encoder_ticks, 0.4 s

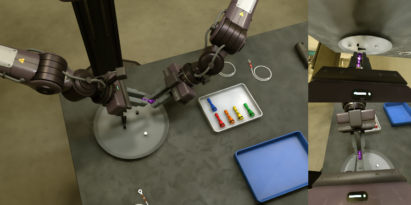R joints 93 41 -116 111 -22 10 -108, 438 36 98, 3 73 -68, 100 -3 0, 17. L joints 65 60 -87 107 -41 19 45, 440 76 69, 0 -77 -64, 100 0 0, 15. Torso joints 725. Base. Camera 837 -70 824, -45 17 -88, 32 95 1
3108,2511,730,3308,1793,2161,816,17,2791,2728,1061,3266,1583,2269,2565,15,725,0,0,2048

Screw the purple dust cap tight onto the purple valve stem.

3153,2492,671,3307,1838,2172,501,0,2805,2729,1043,3267,1593,2272,2569,0,725,0,0,2048
